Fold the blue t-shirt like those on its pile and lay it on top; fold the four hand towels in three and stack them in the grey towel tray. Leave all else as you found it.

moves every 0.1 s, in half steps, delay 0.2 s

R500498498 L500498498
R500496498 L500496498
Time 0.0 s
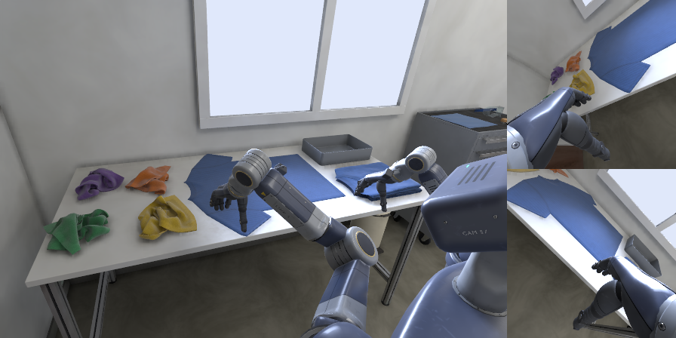C527 R608634460500600500450500587096t515488623i521606624m504606625r487607622l472604602e669634406 L487619412500600499550500413096t515512623i521394624m504394625r487393622l472396602e557612371

R498488496e498490500 L498488496e500490500
R498476496e500478500 L498478496e500478500
R500464496e500468500 L498468496e500468500
R500456498e498460502 L500458496e498460500
R498448498e498452504 L500448498e496454502
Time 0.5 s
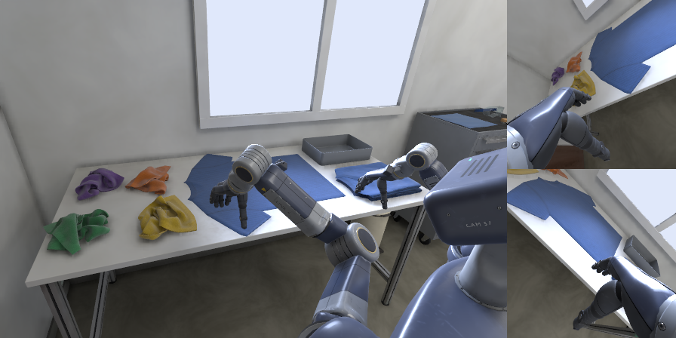C527 R608629460500600500450500587096t515488623i521606624m504606625r487607622l472604602e669630406 L487615412500600499550499413096t515512623i521394624m504394625r487393622l472396602e557607371

R500448498e498452504 L500448498e496454502
R500450496e498454502 L498452496e498454500
R498454496e500458500 L498456496e500456500
R498458498e500458500 L500458496e500460500
R500458498e500460500 L500458498e500460500
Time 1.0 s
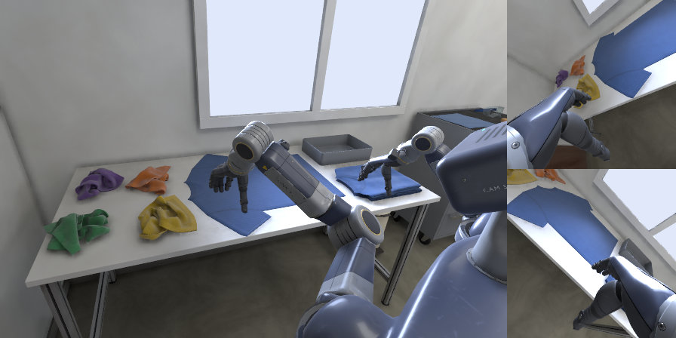C527 R608616460500600500450500587096t515488623i521606624m504606625r487607622l472604602e669617407 L487601412500600499550499413096t515512623i521394624m504394625r487393622l472396602e556594371

R500456498e498460502 L500458498e498460500
R500458496e498462500 L500460496e498462500
R498460496e500460500 L498460496e500460500
R498462496e500462500 L498462496e500462500
R500460498e498462502 L500460498e498464500
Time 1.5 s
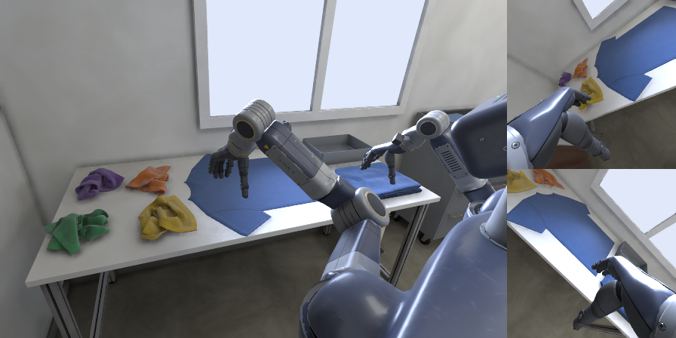C527 R608604460500600500450500587096t515488623i521606624m504606625r487607622l472604602e669606407 L487590412500600499550499413096t515512623i521394624m504394625r487393622l472396602e556583371

R500462498e498464500 L500462498e498464500
R500460496e498462500 L500460496e500462500
R500454496e498458500 L498456496e500458500
R500454496e500456502 L498456496e498458500
R498462496e500464502 L498464496e500464500
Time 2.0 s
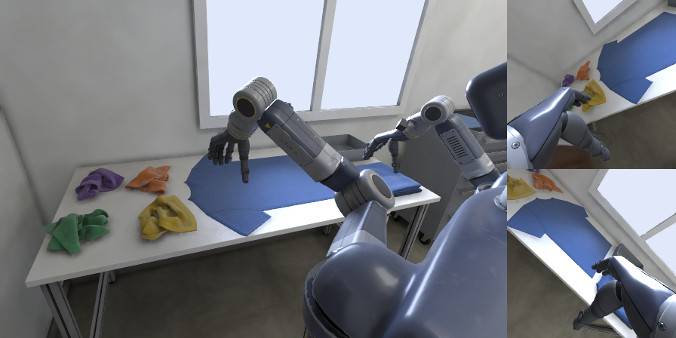C527 R608593460500600500450500587096t515488623i521606624m504606625r487607622l472604602e669595407 L487579412500600499550500413096t515512623i521394624m504394625r487393622l472396602e556572371

R498470498e498470500 L500470498e500472500
R498468498e498468498 L500468498e502468500
R500472496e500470496 L500472496e502470500
R500480496e500480498 L500482496e502482500
hold
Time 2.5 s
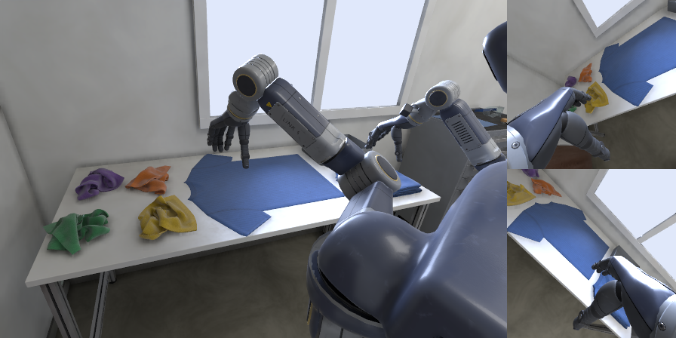C527 R608585460500600500450500587096t515488623i521606624m504606625r487607622l472604602e669585406 L487570412500600499550499413096t515512623i521394624m504394625r487393622l472396602e557563371

hold
hold
hold
hold
hold
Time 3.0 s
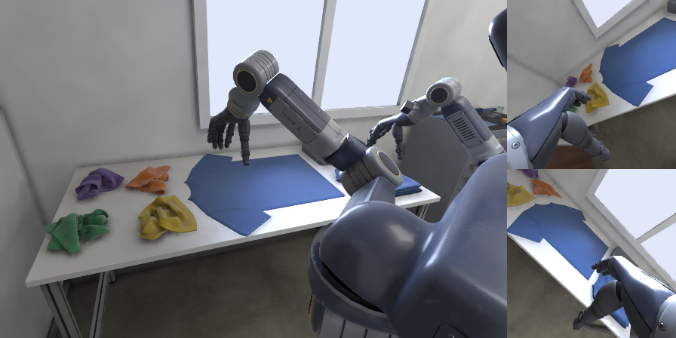C527 R608584460500600500450500587096t515488623i521606624m504606625r487607622l472604602e669585406 L487569412500600499550499413096t515512623i521394624m504394625r487393622l472396602e557562371

B504498499
B512495496
B520492493
B527490491
B534487490
B540484488
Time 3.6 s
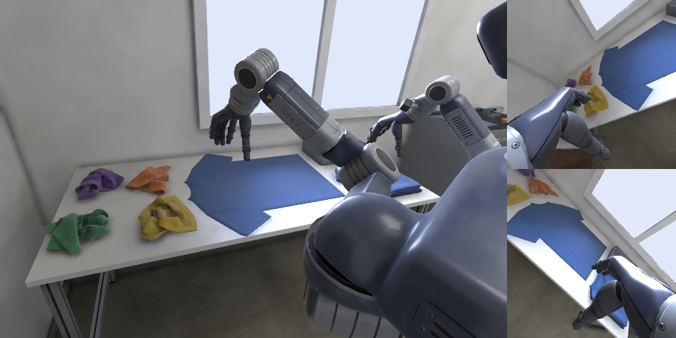C527 R610584468500600500452500588096t515488623i521606624m504606625r487607622l472604602e670584413 L488569422500600500548500412096t515512623i521394624m504394625r487393622l472396602e557562379

B545482486
B549481484
B552480483
B554478482
B555478482
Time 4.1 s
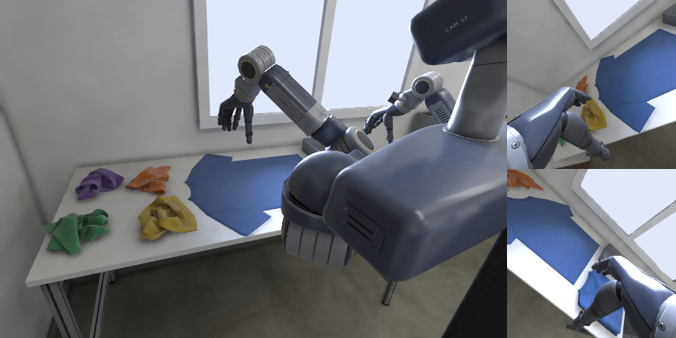C527 R615584493500600500457500590096t515488623i521606624m504606625r487607622l472604602e672584435 L491569454500600499543500410096t515512623i521394624m504394625r487393622l472396602e557562408

B555478482
B554478483
L498498494 B552479483
B549481484
B545483485
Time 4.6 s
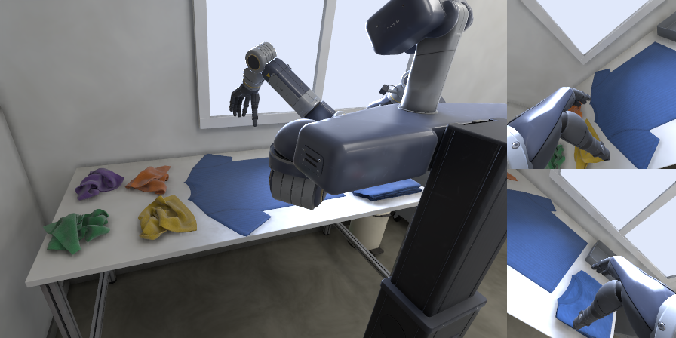C527 R623584523500600500463500593096t515488623i521606624m504606625r487607622l472604602e676584461 L497569492500600499537499407096t515512623i521394624m504394625r487393622l472396602e560562442

B540485487
B533487489
B527489492
B520492494
B512495496
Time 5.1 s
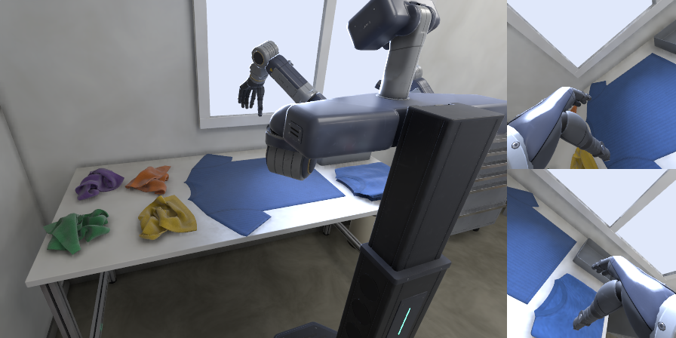C527 R630584543500600500467500595096t515488623i521606624m504606625r487607622l472604602e680584478 L502570518500600499533499405096t515512623i521394624m504394625r487393622l472396602e563562464

hold
hold
hold
hold
hold
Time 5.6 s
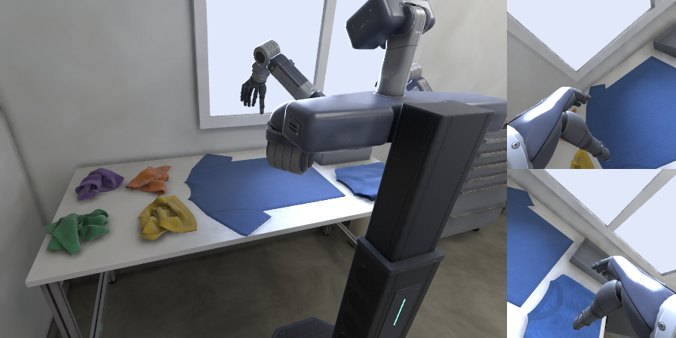C527 R631583545500600500468500595096t515488623i521606624m504606625r487607622l472604602e681584480 L503569521500600500532500405096t515512623i521394624m504394625r487393622l472396602e564562468

hold
hold
hold
hold
R494508494t500508501i500492501m500492500r500492500l500494503 L498512488t500492501i500508501m500508500r500508500l500506503
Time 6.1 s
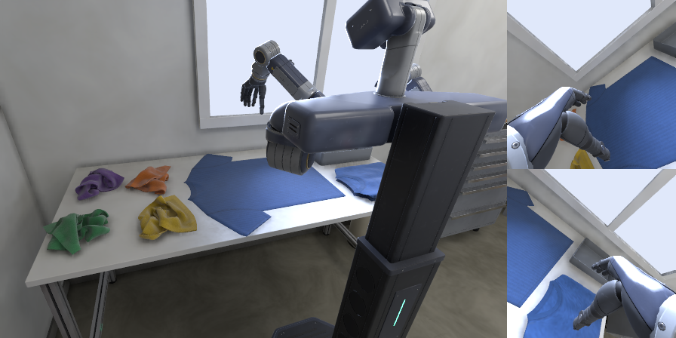C527 R631584546500600500468500595096t515488623i521606624m504606625r487607622l472604602e681584481 L503569522500600499532499405096t515512623i521394624m504394625r487393622l472396602e563562468

R488522492t500512501i500488501m500488500r500488500l500491505 L498526480t500489501i500512501m500512500r500512500l500509505
R484534488t500512501i500487500m500488500r500488500 L496542470t500488501i500513500m500512500r500512500
R480540484t500512500i500489500m500488500r500488500l501494503 L495552462t500488500i500511500m500512500r500512500l501506503
R478546482t500512500i500488500m500488500r500488500l501491503 L495558456t500488500i500512500m500512500r500512500l501509503
R476550482t500512500i500488500m500488500r500488500l500489502 L495562452t500488500i500513500m500512500r500512500l500511502e522542480
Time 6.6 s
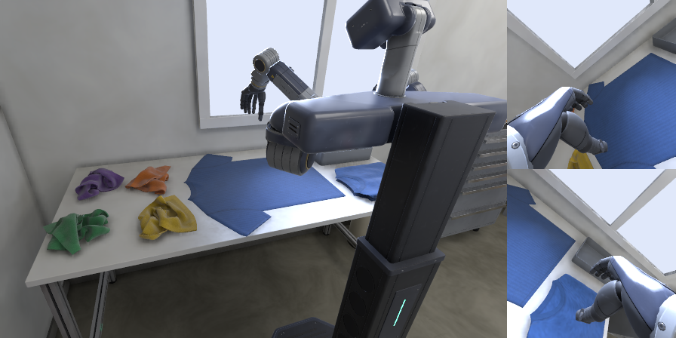C527 R628591544500600500468500595073t515503625i521590625m504591625r488592622l472595607e680590479 L503578516500600500532500405073t515498625i521410625m504409625r488408622l472405607e566569466

R476552482t500511500i500488500m500488500r500488500l500488501 L493564452t500488500i500512500m500512500r500512500l500512501e518540480
R476552482t500510500i500489500m500488500r500488500l500492499 L495564452t500490500i500505500m500511500r500511500l500509499e518542478
R476554482t500509500i500495500m500495500r500495500l500491499 L493566452t500493500i500505500m500505500r500505500l500508499
R476554482t500502500i500496500m500495500r500495500l500496500e492534478 L493566452t500498500m500503500r500503500l500504500
R476552482t500503500l500496500 L495564452t500501500i500501500m500501500
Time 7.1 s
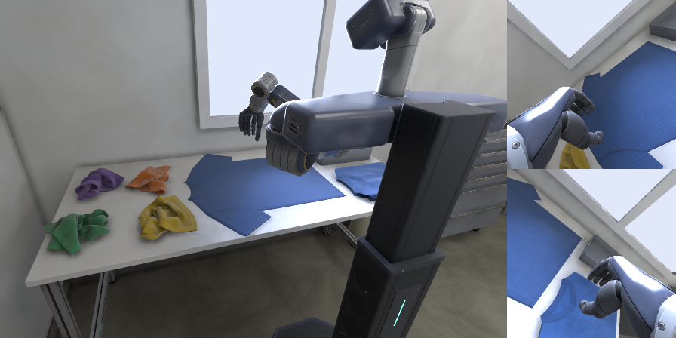C527 R622606540500600500468500595038t515520625i521572625m504573625r488573622l473577609e677601474 L502596504500600500532500405040t515481625i521425625m504426625r488426622l473423609e571581460

R476550482t500503499i500497499m500498499r500498500 L495564454t500492498i500504499m500504499
R474552482t501515497i500492499m500496499 L495566454t500498500i500501500m500501500
R474552482t500504499i500498500m500499500 L495566454t500493499i500504500m500502500e509540468
R476552480t501510498i500496499m500497499 L495564452t500503501i500499501m500499501e511536466
R476552482t499493502i500505501m500502501 L495564452m500499500e507538464
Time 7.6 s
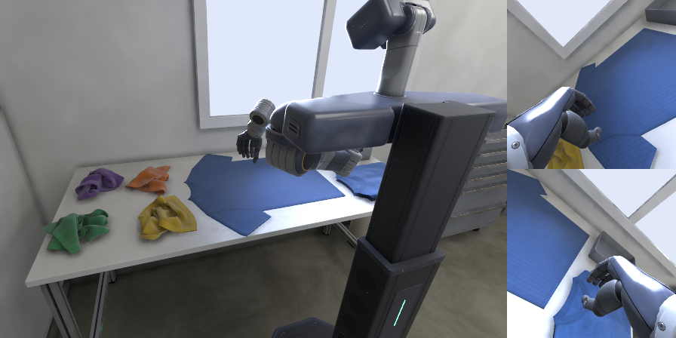C527 R615621535500600500468500595022t516530623i521566625m504569625r488571622l473573609e674611467 L501614491500600500532500405032t515476624i521429625m504429625r488427622l473425609e574593452

R476552482 L495564452i500498500e505538460
R476552482m500502501 L493564454t500501500e505536458
R476552482i500501500 L493564454e507534458
R476554482 L495566452e507530458
R476554482 L495566452e509524458
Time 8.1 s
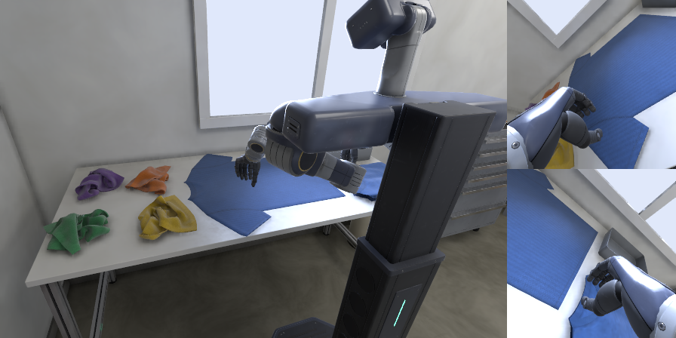C527 R609636531500600500468500595032t515524625i521570626m504570626r488571622l473573609e669620459 L500632479500600500532500405036t515479624i521428625m504428625r488427622l473425609e576603441

R476552482 L495564454e507518460
R478548484 L495560456e507512466
R480544486 L495554458e506508474
R484536488 L495544466
R488526490 L498532476
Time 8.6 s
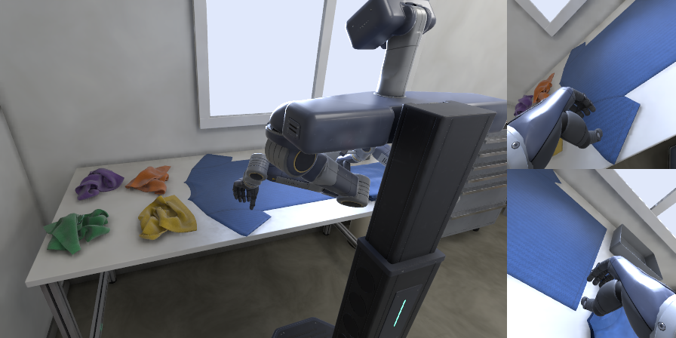C527 R603650527500600500468500595032t515523625i521570625m504570626r488571622l473573609e663627451 L499649467500600500532500405036t515479624i521428625m504428625r488427622l473425609e578608431

R492512494 L498518486
hold
hold
L500498498502500500500
hold
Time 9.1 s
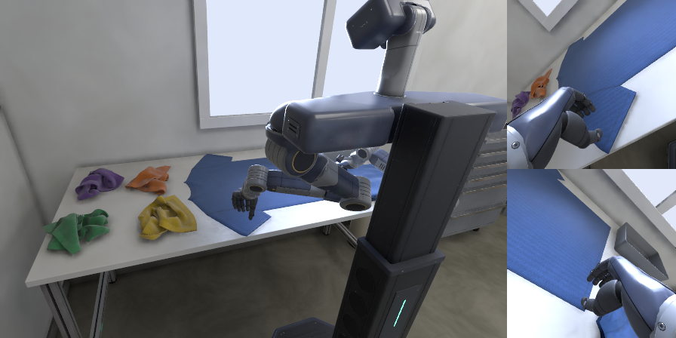C527 R601654526500600500468500595032t515523625i521570625m504570626r488571622l473573609e662628449 L498654464500600500532500405036t515479624i521428625m504428625r488427622l473425609e578609429

L500500498
hold
hold
R500498496
hold
R498498496
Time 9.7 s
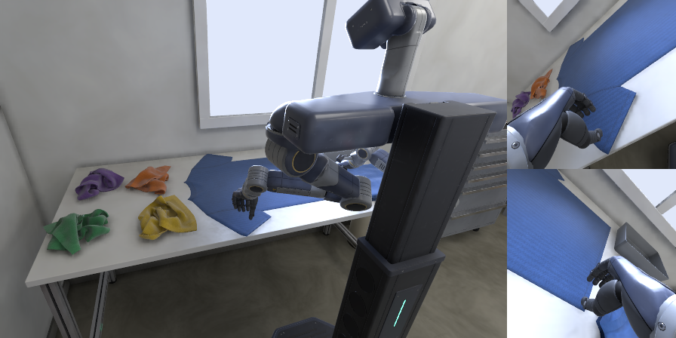C527 R601654526500600500468500595032t515523625i521570625m504570626r488571622l473573609e662628449 L498654464500600500532500405036t515479624i521428625m504428625r488427622l473425609e579608429

hold
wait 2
R500508498502500500500 L500510496
R500518500 L500520494
R500522502502500502500 L500524494502500500500
R500524502504500502500 L498524496
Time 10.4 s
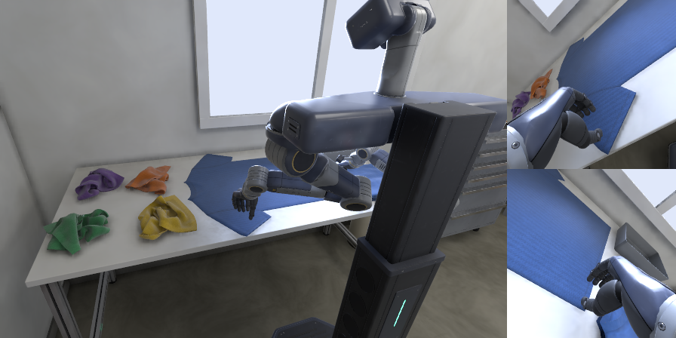C527 R601655526500600501468500595032t515523625i521570625m504570626r488571622l473573609e662628447 L499655464500600500532500405036t515479624i521428625m504428625r488427622l473425609e579608428

R500524502 L498524498
R500522500502500500500 L500522496502500500500
R500512500
R500502498 L500504498
L500500498
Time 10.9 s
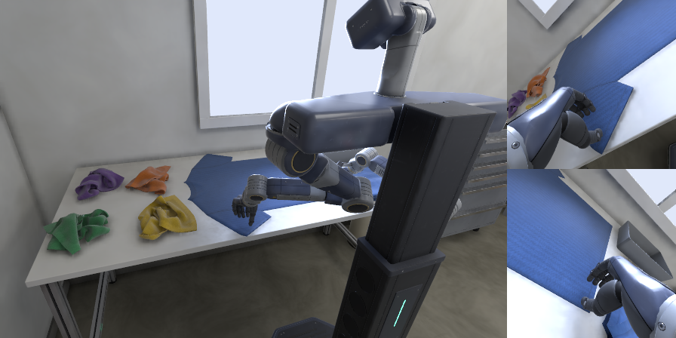C527 R601662527499600502468497595032t515523625i521570625m504570626r488571622l473573609e661629444 L498662463500600502532502405036t515479624i521428625m504428625r488427622l473425609e579609427

hold
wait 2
R500500498
R500502498 L498502498
R498504498 L498506498
R498506498 L500506498
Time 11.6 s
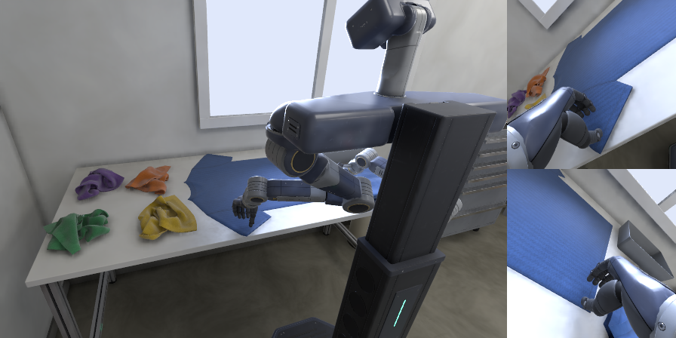C527 R601662527499600502468497595032t515523625i521570625m504570626r488571622l473573609e661629444 L499662463500600502532502405036t515479624i521428625m504428625r488427622l473425609e579609427

R498506498 L500506498
R500504498
R500504498 L498504498
R498504498
R498504498
